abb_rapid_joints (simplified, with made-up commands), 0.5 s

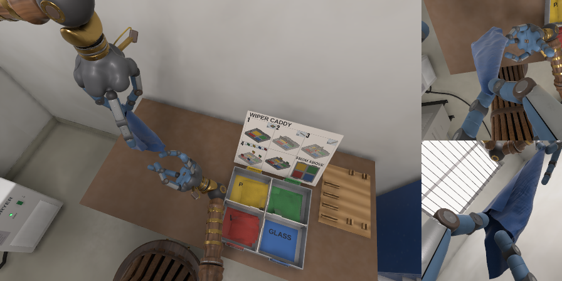R joints 89 8 -104 81 137 -87 -17, 514 17 325, 0 79 61, 100 0 0, 20, tips 0 -20 179, 146 0 157, 0 19 178, -146 0 158. L joints 37 101 -74 119 107 -98 -150, 538 74 603, 0 0 -100, 58 -81 0, 0, tips 0 7 178, 115 0 177, -2 -8 179, -116 0 177. Torso joints 590. Base. Camera 257 -259 1090, 45 15 -88, 31 -95 0
T_ROB_R: MoveAbsJ [89.5,7.7,-103.8,80.9,137.1,-86.6,-16.7], v10, fine, tool0;
T_ROB_R: g_MoveTo 19.6;
T_ROB_R: Set_thumb [0.0,-19.8,179.0];
T_ROB_R: Set_index [146.1,0.0,157.4];
T_ROB_R: Set_middle [-0.1,19.4,178.5];
T_ROB_R: Set_ring [-145.5,0.0,157.6];
T_ROB_L: MoveAbsJ [37.4,101.1,-73.9,118.8,107.3,-98.3,-150.2], v10, fine, tool0;
T_ROB_L: g_MoveTo 0.0;
T_ROB_L: Set_thumb [0.0,6.9,178.3];
T_ROB_L: Set_index [115.4,-0.1,177.0];
T_ROB_L: Set_middle [-2.1,-8.2,178.9];
T_ROB_L: Set_ring [-115.6,-0.1,176.9];
Set_torso [589.6];
Set_base [0.0,0.0,0.0];

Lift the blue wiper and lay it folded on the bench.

T_ROB_R: MoveAbsJ [90.3,8.3,-105.1,81.1,137.8,-86.3,-17.1], v20, fine, tool0;
T_ROB_R: g_MoveTo 20.0;
T_ROB_R: Set_index [146.0,0.0,157.5];
T_ROB_R: Set_middle [-0.1,19.8,178.7];
T_ROB_R: Set_ring [-145.8,0.0,157.4];
T_ROB_L: MoveAbsJ [37.2,101.2,-74.0,118.7,107.3,-98.4,-150.2], v10, fine, tool0;
T_ROB_L: g_MoveTo 0.1;
T_ROB_L: Set_thumb [0.0,-22.0,156.5];
T_ROB_L: Set_index [115.3,0.0,177.5];
T_ROB_L: Set_middle [0.5,32.7,144.4];
Set_base [-0.1,-0.1,0.0];
